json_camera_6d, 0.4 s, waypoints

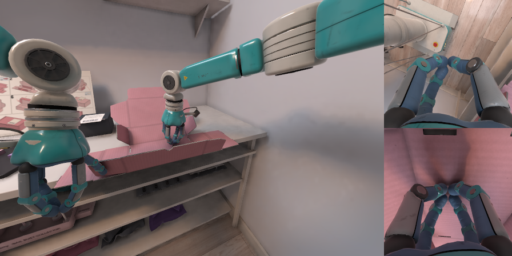R -74 48 493, -10 90 43, -38 36 -85, 7, tips 0 -11 123, 10 0 123, 0 10 123, -10 0 123. L -220 126 213, -2 100 7, -100 -3 5, 4, tips 0 9 123, 9 0 123, 0 -9 123, -98 0 107. Base. Head -21 23. Camera 1053, 0 -92 -39
{"right": {"position": [-0.074, 0.048, 0.493], "rotation": [0.917, 0.253, -0.307, -0.384, 0.362, -0.849], "gripper": 0.007, "thumb": [0.000, -0.011, 0.123], "index": [0.010, 0.000, 0.123], "middle": [0.000, 0.010, 0.123], "ring": [-0.010, 0.000, 0.123]}, "left": {"position": [-0.220, 0.126, 0.213], "rotation": [-0.056, 0.071, -0.996, -0.998, -0.029, 0.055], "gripper": 0.004, "thumb": [0.000, 0.009, 0.123], "index": [0.009, 0.000, 0.123], "middle": [0.000, -0.009, 0.123], "ring": [-0.098, 0.000, 0.107]}, "base": [0.000, 0.000, 0.000], "head": [-0.371, 0.404]}

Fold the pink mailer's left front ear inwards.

{"right": {"position": [-0.072, 0.063, 0.495], "rotation": [0.919, 0.243, -0.310, -0.381, 0.352, -0.855], "gripper": 0.009, "thumb": [0.000, -0.011, 0.124], "index": [0.039, 0.000, 0.131], "middle": [0.000, 0.012, 0.124], "ring": [-0.010, 0.000, 0.124]}, "left": {"position": [-0.257, 0.097, 0.258], "rotation": [-0.447, 0.064, -0.892, -0.885, -0.174, 0.431], "gripper": 0.004, "thumb": [0.000, 0.009, 0.123], "index": [0.009, 0.000, 0.123], "middle": [0.000, -0.009, 0.123], "ring": [-0.101, 0.000, 0.105]}, "base": [0.000, 0.000, 0.000], "head": [-0.371, 0.404]}
